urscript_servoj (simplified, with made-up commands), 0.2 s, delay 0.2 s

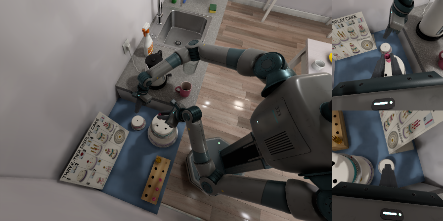R joints 42 53 -54 89 -110 59 -16, 670 -363 209, 33 29 -90, 66 -75 0, 0. L joints 36 -11 -64 102 6 -92 -144, 526 -262 318, 52 -39 -76, -60 -80 0, 18. Torso joints 928. Base. Camera 568 111 1196, -8 -41 -91, -99 15 2
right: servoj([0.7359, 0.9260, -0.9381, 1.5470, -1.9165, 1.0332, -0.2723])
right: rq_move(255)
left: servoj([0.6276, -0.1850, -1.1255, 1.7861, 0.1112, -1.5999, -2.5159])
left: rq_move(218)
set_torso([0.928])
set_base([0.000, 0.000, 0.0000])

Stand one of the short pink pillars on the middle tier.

right: rq_move(254)
left: servoj([0.6386, -0.1995, -1.1595, 1.7123, 0.1387, -1.5095, -2.5315])
left: rq_move(235)
set_base([0.000, 0.000, 0.0002])
